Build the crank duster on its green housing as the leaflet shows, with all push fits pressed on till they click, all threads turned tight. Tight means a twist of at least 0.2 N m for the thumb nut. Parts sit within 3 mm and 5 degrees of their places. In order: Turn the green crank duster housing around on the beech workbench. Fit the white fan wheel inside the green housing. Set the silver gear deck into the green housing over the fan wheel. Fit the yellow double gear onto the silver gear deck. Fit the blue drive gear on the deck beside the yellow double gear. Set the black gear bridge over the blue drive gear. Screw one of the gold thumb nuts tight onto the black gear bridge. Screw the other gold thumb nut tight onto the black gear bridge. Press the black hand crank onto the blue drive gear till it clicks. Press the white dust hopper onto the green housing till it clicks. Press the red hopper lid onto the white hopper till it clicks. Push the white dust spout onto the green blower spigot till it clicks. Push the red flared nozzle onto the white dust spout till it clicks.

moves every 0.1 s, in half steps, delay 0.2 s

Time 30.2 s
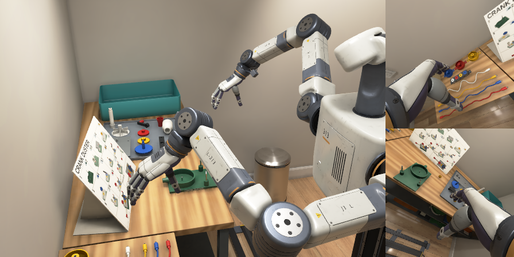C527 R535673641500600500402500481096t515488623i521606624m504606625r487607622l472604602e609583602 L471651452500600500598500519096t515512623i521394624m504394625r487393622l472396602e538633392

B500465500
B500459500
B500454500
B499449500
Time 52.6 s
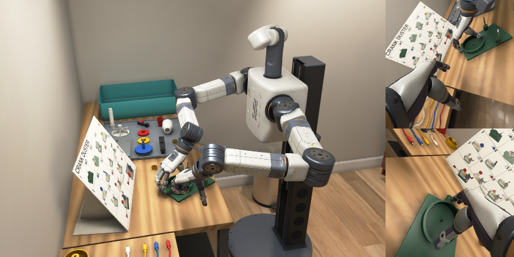C527 R475725562500600502420502440096t517475615i514597626m503603626r488601622l472600605e488673659 L493700510500600500578500437096t515512623i523394624m506394625r490460566l478461560e590664493

R508510477497474500500t499511505i507504500
R508510477497472500500t499512505i507504500e499500504
R509508478497472500500t500507502i507504500m501498500
R511506480499474499500t500505502i507504500
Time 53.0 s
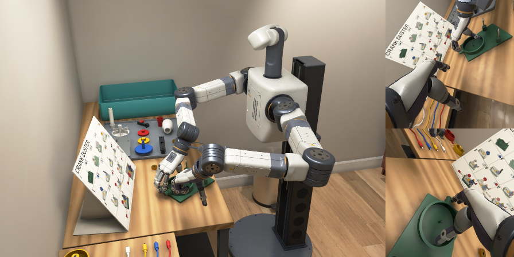C527 R474725560500600502429501430096t516485620i513593627m503602626r488601622l472600605e487673660 L493700510500600500578500437096t515512623i523394624m506394625r490460566l478461560e590664493

R512506481499478499500t500505502i507504500
Rt500505501i507504500m501498500
Rt500504501i507504500
Rt500504500i507503500m500498500r500499500
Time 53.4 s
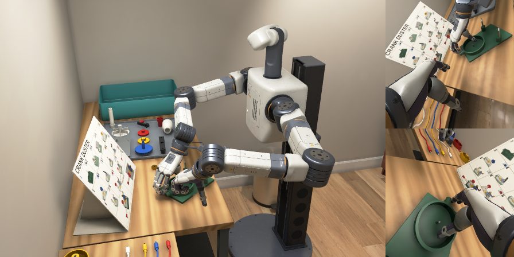C527 R474725559499600500438499421088t516492623i513591627m503601626r488601622l472600605e487673661 L493700510500600500578500437096t515512623i523394624m506394625r490460566l478461560e590664493

Rt500514504i506491499m500485499r500491500l500493503
Rt500520504i506488498m500484499r500486500l501488505
R501500499500500500500t500520504i505487498m500486499r500486500l501488504
Rt500517501i504487499m500492500r500490500l500491502
